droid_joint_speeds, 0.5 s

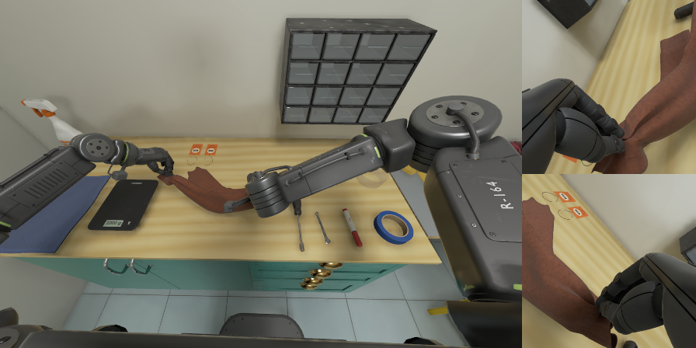R joints 98 17 -113 122 41 -77 107, 443 34 1048, 10 2 -99, 98 20 10, 0, tips 13 44 100, 18 47 105, 4 48 106, -10 42 102, -23 43 92. L joints 39 69 -40 99 94 -54 -29, 523 318 1049, 7 -8 -99, -70 70 -11, 0, tips 12 -32 105, 18 -42 105, 4 -41 106, -11 -38 103, -24 -40 92. Torso joints 831. Base. Head 2 49. Camera 134 6 1499, 66 2 -75, 3 -100 0

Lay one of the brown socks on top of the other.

[-0.02, -0.03, -0.02, -0.02, -0.03, 0.00, 0.04, 1.00, 0.000, 0.000, 0.000, 0.000, 0.000, 0.000, 0.000, -0.003, -0.001, 0.000, -0.003, 0.000, 0.000, -0.003, 0.000, -0.02, -0.02, 0.00, -0.04, 0.02, 0.01, -0.05, 1.00, 0.000, 0.000, 0.000, 0.000, 0.000, 0.000, 0.000, 0.000, 0.000, 0.000, 0.000, 0.000, 0.000, 0.000, 0.000, 0.010, 0.000, 0.000, 0.000, 0.00, 0.00]
